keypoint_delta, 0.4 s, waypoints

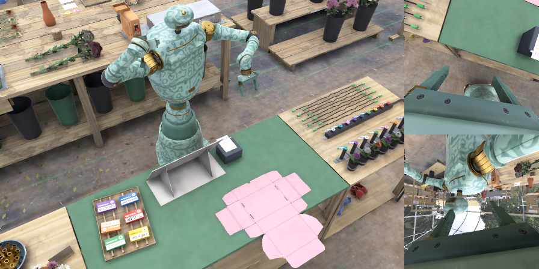R -267 947 1493, 9 46 88, -98 22 -1, 80. L 285 1418 1685, 21 93 -31, -82 0 -57, 100. Base. Camera 1632, -1 73 68, 100 1 0

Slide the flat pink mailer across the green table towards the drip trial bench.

R501500500498501500498499500 L500500500 B515500491
